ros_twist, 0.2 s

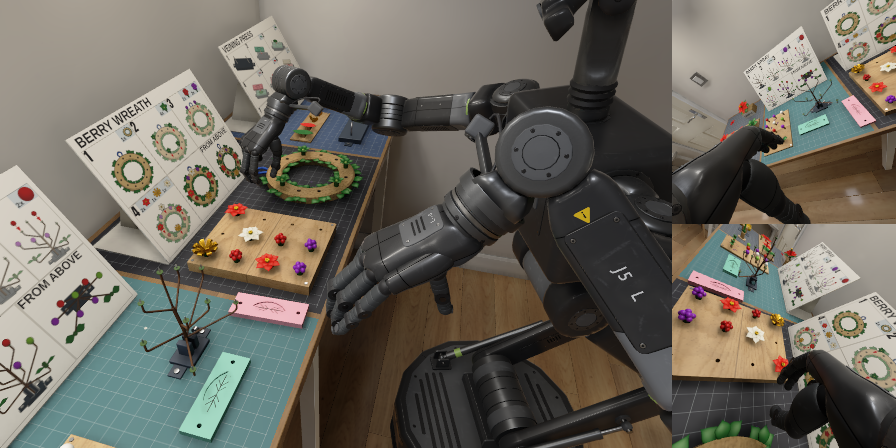R 605 -235 92, 0 0 -100, 73 69 0, 30, tips 16 25 123, 24 71 125, 6 70 124, -9 40 64, -21 40 57. L 401 337 272, 0 0 -100, -100 0 0, 96, tips 15 12 123, 21 -106 124, 4 -106 125, -13 -107 122, -28 -104 102. Base. Camera 480 663 633, -4 -80 -61, -100 4 2

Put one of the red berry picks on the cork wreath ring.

right_twist: {linear: {x: 0.045, y: 0.228, z: 0.008}, angular: {x: -0.02, y: -0.01, z: 0.61}}
right_gripper: {position: 0.032}
right_thumb: {thumb_x: -0.001, thumb_y: -0.008, thumb_z: 0.005}
right_index: {index_x: 0.000, index_y: 0.005, index_z: 0.001}
right_middle: {middle_x: 0.000, middle_y: 0.009, middle_z: 0.007}
right_ring: {ring_x: -0.005, ring_y: 0.000, ring_z: 0.009}
right_little: {little_x: 0.000, little_y: -0.002, little_z: 0.007}
left_twist: {linear: {x: 0.000, y: 0.002, z: -0.001}, angular: {x: 0.00, y: 0.00, z: 0.00}}
left_gripper: {position: 0.096}
left_thumb: {thumb_x: 0.000, thumb_y: 0.000, thumb_z: 0.000}
left_index: {index_x: 0.000, index_y: 0.000, index_z: 0.000}
left_middle: {middle_x: 0.000, middle_y: 0.000, middle_z: 0.000}
left_ring: {ring_x: 0.000, ring_y: 0.000, ring_z: 0.000}
left_little: {little_x: 0.000, little_y: 0.000, little_z: 0.000}
cmd_vel: {linear: {x: 0.000, y: 0.000}, angular: {z: 0.00}}
